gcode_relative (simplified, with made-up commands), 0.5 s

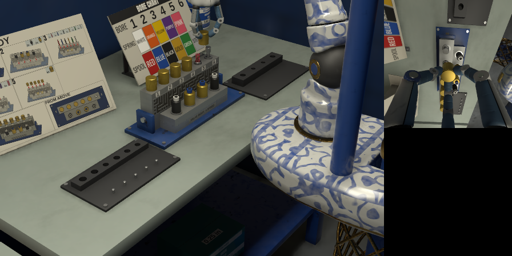R 516 -83 226, 1 0 -100, -90 44 -1, 23, tips 0 -19 146, 18 10 146, -16 10 146. Base. Camera -531 1280 938, 54 -67 -52, -78 -62 -1

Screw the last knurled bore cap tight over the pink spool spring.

G91 G1 X5.2 Y15.5 Z-23.2 A0.0 B0.2 C14.7 S8.2
